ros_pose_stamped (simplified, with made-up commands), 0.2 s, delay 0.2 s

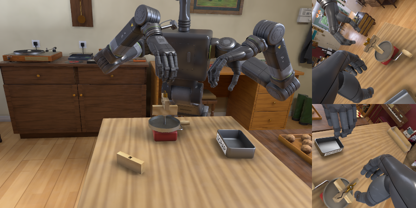R 526 54 989, -1 3 -100, 65 76 2, 41, tips 15 19 125, 21 75 126, 4 75 125, -12 76 122, -28 77 109. L 488 242 971, 30 -7 -95, -25 96 -15, 44, tips 15 -18 124, 21 -76 125, 4 -76 125, -12 -77 122, -27 -79 109. Base. Camera 1227 259 1153, -89 -30 -34, -33 94 3
right_pose: {position: {x: 0.5255, y: 0.0545, z: 0.9892}, orientation: {x: -0.346, y: -0.938, z: -0.013, w: 0.008}}
right_gripper: {position: 0.0411}
right_thumb: {thumb_x: 0.0145, thumb_y: 0.0188, thumb_z: 0.1247}
right_index: {index_x: 0.0210, index_y: 0.0746, index_z: 0.1256}
right_middle: {middle_x: 0.0041, middle_y: 0.0752, middle_z: 0.1252}
right_ring: {ring_x: -0.0124, ring_y: 0.0761, ring_z: 0.1218}
right_little: {little_x: -0.0276, little_y: 0.0774, little_z: 0.1094}
left_pose: {position: {x: 0.4878, y: 0.2418, z: 0.9709}, orientation: {x: -0.138, y: 0.978, z: -0.058, w: 0.146}}
left_gripper: {position: 0.0436}
left_thumb: {thumb_x: 0.0150, thumb_y: -0.0177, thumb_z: 0.1245}
left_index: {index_x: 0.0210, index_y: -0.0763, index_z: 0.1251}
left_middle: {middle_x: 0.0041, middle_y: -0.0762, middle_z: 0.1251}
left_ring: {ring_x: -0.0124, ring_y: -0.0766, ring_z: 0.1217}
left_little: {little_x: -0.0274, little_y: -0.0786, little_z: 0.1092}
base: {forward: 0.0000, left: 0.0000, turn_left: 0.000}

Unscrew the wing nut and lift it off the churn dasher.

right_pose: {position: {x: 0.5260, y: 0.0583, z: 0.9747}, orientation: {x: -0.341, y: -0.940, z: 0.001, w: 0.001}}
right_gripper: {position: 0.0414}
right_thumb: {thumb_x: 0.0145, thumb_y: 0.0183, thumb_z: 0.1244}
right_index: {index_x: 0.0209, index_y: 0.0748, index_z: 0.1256}
right_middle: {middle_x: 0.0041, middle_y: 0.0751, middle_z: 0.1252}
right_ring: {ring_x: -0.0124, ring_y: 0.0759, ring_z: 0.1217}
right_little: {little_x: -0.0276, little_y: 0.0773, little_z: 0.1095}
left_pose: {position: {x: 0.4872, y: 0.2409, z: 0.9714}, orientation: {x: -0.136, y: 0.978, z: -0.058, w: 0.147}}
left_gripper: {position: 0.0438}
left_thumb: {thumb_x: 0.0153, thumb_y: -0.0174, thumb_z: 0.1242}
left_index: {index_x: 0.0209, index_y: -0.0767, index_z: 0.1253}
left_middle: {middle_x: 0.0041, middle_y: -0.0764, middle_z: 0.1252}
left_ring: {ring_x: -0.0125, ring_y: -0.0771, ring_z: 0.1216}
left_little: {little_x: -0.0274, little_y: -0.0784, little_z: 0.1092}
